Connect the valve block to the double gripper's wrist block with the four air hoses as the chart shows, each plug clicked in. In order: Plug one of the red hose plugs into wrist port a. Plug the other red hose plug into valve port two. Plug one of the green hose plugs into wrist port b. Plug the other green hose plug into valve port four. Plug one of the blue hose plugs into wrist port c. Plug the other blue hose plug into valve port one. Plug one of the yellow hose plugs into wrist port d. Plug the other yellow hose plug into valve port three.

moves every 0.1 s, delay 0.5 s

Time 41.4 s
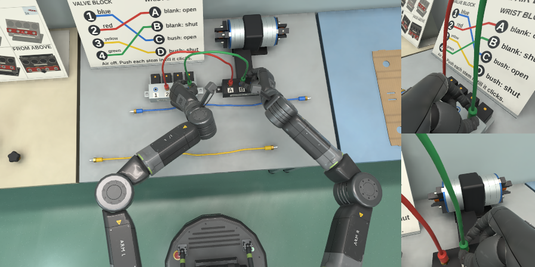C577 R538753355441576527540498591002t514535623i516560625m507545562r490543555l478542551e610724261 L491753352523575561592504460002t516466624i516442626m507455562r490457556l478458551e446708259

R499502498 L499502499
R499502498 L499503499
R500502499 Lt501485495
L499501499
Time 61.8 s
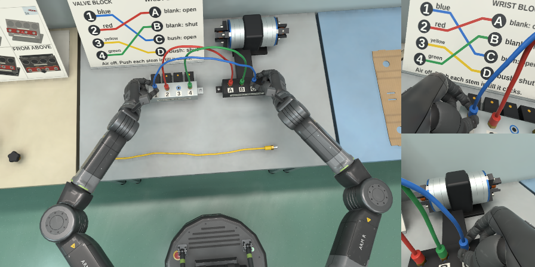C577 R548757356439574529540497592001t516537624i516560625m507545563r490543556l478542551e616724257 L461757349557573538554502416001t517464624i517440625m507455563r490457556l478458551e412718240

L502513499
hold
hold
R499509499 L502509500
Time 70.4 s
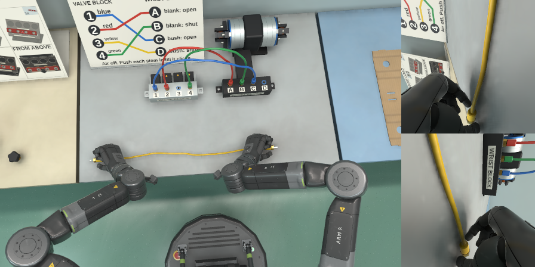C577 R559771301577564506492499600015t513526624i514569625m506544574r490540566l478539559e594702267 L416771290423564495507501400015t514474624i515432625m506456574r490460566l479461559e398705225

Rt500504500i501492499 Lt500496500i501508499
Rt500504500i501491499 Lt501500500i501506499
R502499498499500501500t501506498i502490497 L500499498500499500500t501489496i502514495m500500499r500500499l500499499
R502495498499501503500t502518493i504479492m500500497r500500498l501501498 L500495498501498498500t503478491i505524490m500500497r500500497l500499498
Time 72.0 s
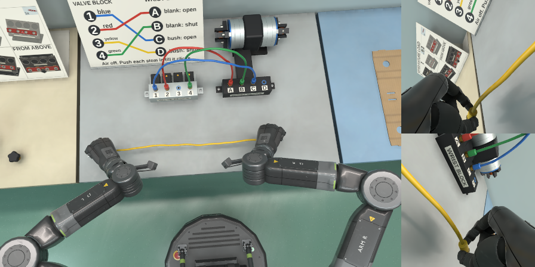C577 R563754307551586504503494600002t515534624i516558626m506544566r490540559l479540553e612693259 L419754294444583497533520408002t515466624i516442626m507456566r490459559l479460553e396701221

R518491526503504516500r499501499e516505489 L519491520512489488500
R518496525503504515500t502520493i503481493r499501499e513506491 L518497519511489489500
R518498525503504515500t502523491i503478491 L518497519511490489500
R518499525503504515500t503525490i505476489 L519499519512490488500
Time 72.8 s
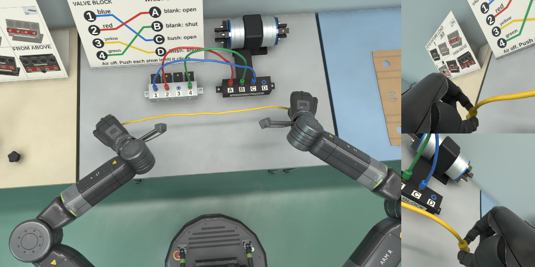C577 R576743327513599507516491598002t515534624i516558626m507545563r490542556l478542551e627694250 L433742310471595512565529430003t515466624i516442625m507455563r490458556l478458551e404698232

R505499522503504515500t512526489i504473487 L532500510512490488500
R497499519504504515500t510529487i505472486 L538499506512490488500
R491501517503504515500t505523491i503480491m500500499 L542501503511489488500
R486503513503504515500t502519493i502483493 L543503502511490488500e528510518
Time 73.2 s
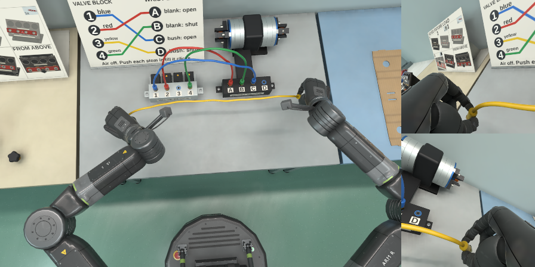C577 R582743339492599510524492597000t509537623i517558626m507545563r490543556l478542551e631698248 L442742319484596525579527445003t515466624i516442625m507455563r490458556l478458551e410701239

R484506510503504516500t501515495i502487496 L542506503511490488500t503485496r499499499e528510516
R482508507503504515500 L538508508512489488500
R480508504503504515500i502486495 L533508514511489488500
R481509500503503514500t500514495e500510500 L525510521510490489500
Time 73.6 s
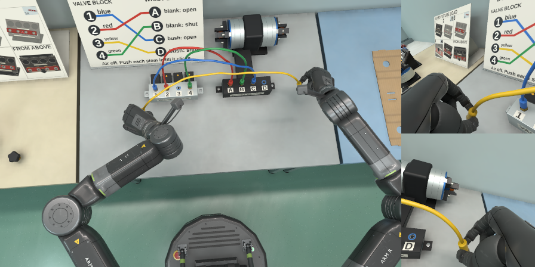C577 R582743348471595515530494595002t518535624i516558626m507545563r490543556l478542551e630702249 L457742324496592539590520462003t515466624i516442625m507455563r490458556l478458551e419704246

R485508498503503512500 L517508526509492491500t502486495
R489505498502502508500 L509506523507495494500t502483493i502516494
R492503498501501504500 L504503517504498497500t503480492i503519493
R496500498 L501500509t503477490i504522491
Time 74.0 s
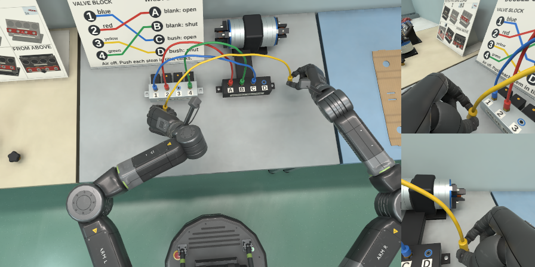C577 R575746353452586520537499593002t518535624i516559626m507545562r490543556l478542551e628707251 L474745328503584554598509480002t516466624i516441625m507455563r489457556l478458551e430709253

Lt502485495i503515495m500500499l500500499
Rt499514496 L499499499t501487496i502514495
hold
Ll501500500
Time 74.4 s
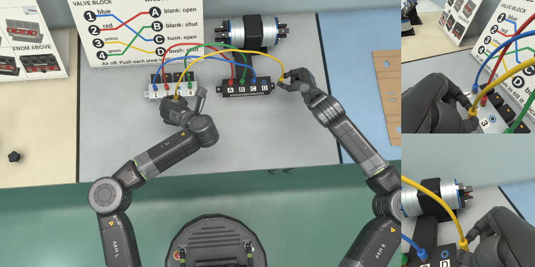C577 R569749353441577524540501592002t518535624i516559626m507545562r490543556l478542551e629711250 L481748338506578563600500490002t516466624i516441625m507455563r489457556l478458551e442714257

hold
R498498499 L498499499
hold
hold
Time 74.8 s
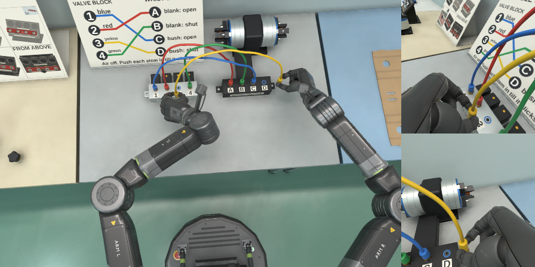C577 R568749353441577525540501592003t517535624i516559626m507545562r490543556l478542551e629711250 L481748340507577563600499490002t516465624i516441626m507455562r489457555l478458550e443714257

R498498498
Rt500515495
hold
hold
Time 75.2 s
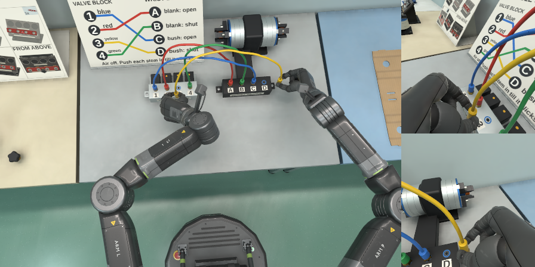C577 R568749353441577525540502592003t517534625i516559626m507545562r490543556l478542551e629711250 L481748340507577563600500490002t516465624i516441626m507455562r489457555l478458550e443714257

R496499500501500500500 L499499502
R492500502502500501500 L500500506
R486502505505500502500 L501502513501500502500e513498503
R482504506508500503500 L501503517502500503500e517498504
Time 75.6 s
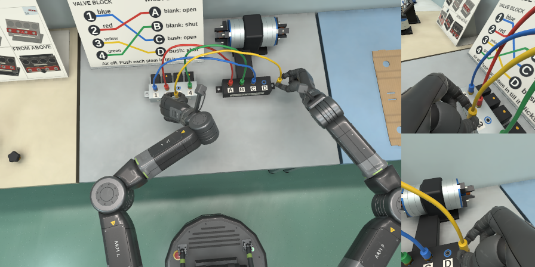C577 R568749353441577525540501592003t516534625i516559626m507545562r490543556l478542551e629711251 L481748340507577563600500490002t516465624i516441626m507455562r489457555l478458550e443714257

R481506506508500503500 L501504518503500503500
R483506504507500502500 L501505515t501483494i503517494
R488505503 L500506510501500501500t500486495i502514495
R494504501t499515495 L499504504
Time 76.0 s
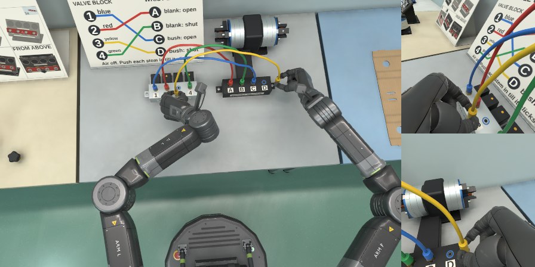C577 R566749354440576526540500592003t516535624i516559626m507545562r490543556l478542551e628711251 L481749342507577563600500490002t516465624i516441626m507455562r489457555l478458550e444714258

L499502500
hold
R499499498
hold
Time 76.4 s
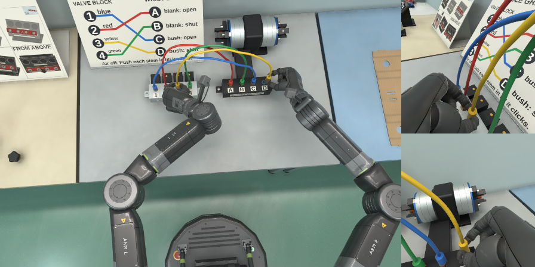C577 R559752357437570533540492591003t516535624i516559626m507545562r490543556l478542551e625716253 L482751350504576565599503490002t516465624i516441626m507455562r489457555l478458550e450714259

hold
hold
hold
hold
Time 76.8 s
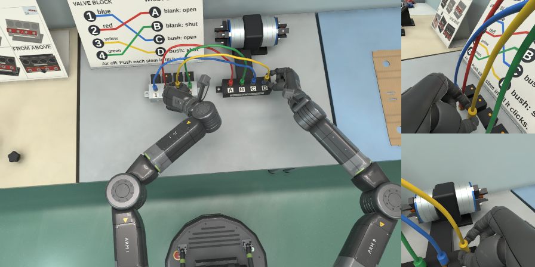C577 R558753357437570534540492591002t514535624i516559626m507545562r490543556l478542551e624717253 L482752351503576565599504490002t516465624i516441626m507455562r489457555l478458550e452715259

R499498499498500502500 L500499499499500500500
R499498500495500503500t502515495 L500500500
R498497500494500502500 L500501500499500499500
R498497500495500502500 L499502499
R498497499497500501500 L499502498
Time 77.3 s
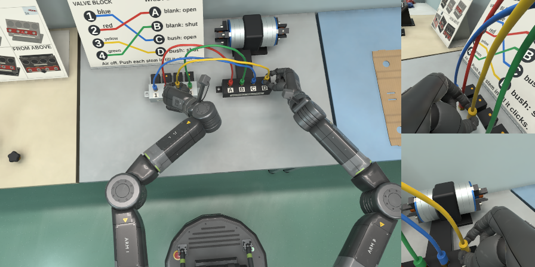C577 R558753357437570534540492591002t514535624i516559626m507545562r490543556l478542551e624717253 L482752351503576565599504490002t516465624i516441626m507455562r489457555l478458550e452715259

L499502498
L499502499
L499502499
hold
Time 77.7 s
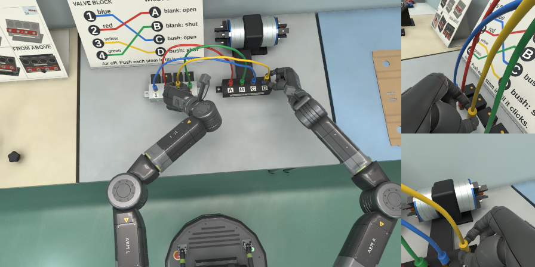C577 R558753357435570529540499592002t514535624i516559626m507545562r490543556l478542551e623716254 L482753351504576564599503490002t516465624i516441626m507455562r489457555l478458550e453716259

hold
Lt501484494i503517494
Lt501481492i504520492
L499501499t502476490i505524489
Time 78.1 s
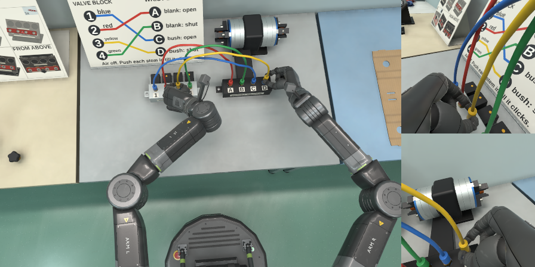C577 R558753357435570528540501592002t514535624i516559626m507545562r490543556l478542551e623715255 L482754351504576564599503490002t515465624i516441626m507455562r489457555l478458550e453716259

R500499499 L499502499t502474488i504527487
R500500499 L499504499t502477491i504525489
R500502499t503515495 L500507499500500501500t502474489i505527488
R499502499 L500510498500500502500t503472487i506530486
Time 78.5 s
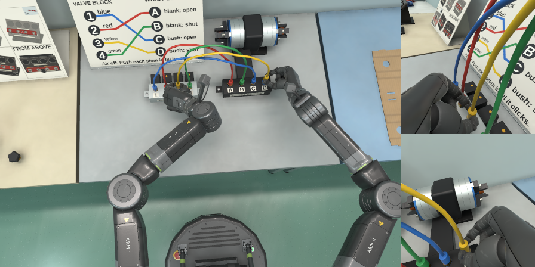C577 R558753357435570528540501592002t514535624i516559626m507545562r490543556l478542551e623715255 L482754351504576564599503490002t516465624i516441626m507455562r489457555l478458550e453716259

R499502499 L500512498500500502500
R499502499 L500511499501500502500
R499502499 L501513499500500502500t501472487i506530485
R498502500 L501514499
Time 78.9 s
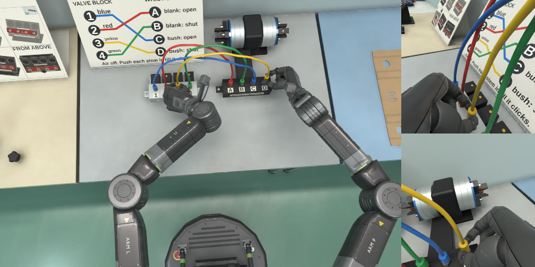C577 R558753357435570528540501592002t514535624i516559626m507545562r490543556l478542551e623716254 L482755351504576565599503490001t516465624i516441625m507455562r489457555l478458550e453717259

L501515499t501473488i506531484
Rt502518493i503483494m500500501 L500514499499500500500
Rt503521491i504480492 L500513499
Rt502519492i503482493
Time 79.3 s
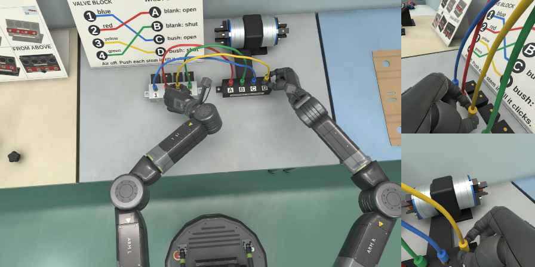C577 R558754357435570528540501592002t515535624i516559626m507545562r490543556l478542551e623716254 L482756351501575566599506491001t518464623i516441626m507455562r489457555l478458550e454718259

R499500500t502514495i502486495
Ri501485495
Rt502517494i502482493
R499500500t502514496i501485495
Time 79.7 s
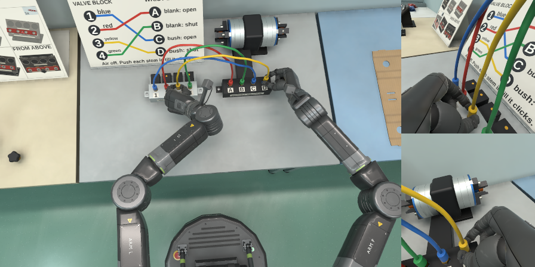C577 R558755357435570528540501592002t515535624i516559626m507545562r490543556l478542551e622717255 L482758350500574567599508491001t519464623i516441626m507455562r489457555l478458550e454719259

Rt503516495i503483494
Rt503520492i504480492
Rt503523491i504477491
R499501500t503526489i504473488 L500509500
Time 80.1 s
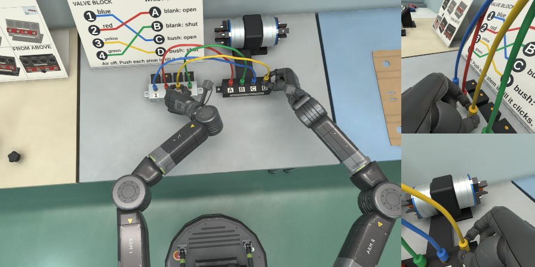C577 R558755357435570528540501592002t515535624i517560626m507545563r490543556l478542551e622717255 L482758350500574567599508491001t519464623i516441625m507455562r489457555l478458550e454719259

R498503500500500499500t502517493i501481492m500500499 L500506500
R498505500501500498500t502515494i501484494 L500503500
R498508499t503518493i503481493e500501500 L500499500e500495501
R499510498502500499500t502522491i502478491e501503499 L500497500
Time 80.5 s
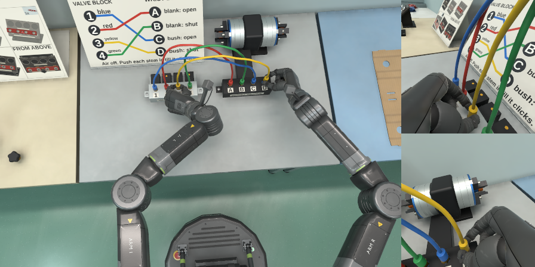C577 R558755357435570528540501592002t516535624i517559626m507545563r490543556l478542551e622717255 L482758350500574567599508491001t519464623i516441625m507455562r489457555l478458550e454719259

R499512498502500499500t502525490i503475489 L500496500
R499512497502500499500t502527488i505473487 L500496499
R500514497t502530486i506470485m500500501 Lt502475489i505527487
R499516497500500499500 Lt503472487i506530485
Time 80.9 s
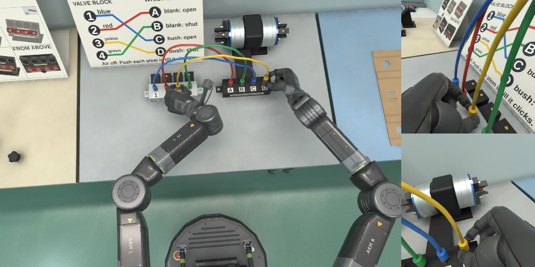C577 R558756357435571529540499592002t516535624i517559626m507545562r490543556l478542551e622717255 L482758350500575566599508491001t518464623i516441625m507455562r489457555l478458550e454719259

R499516497t500528487i505469484
R499516498
hold
hold
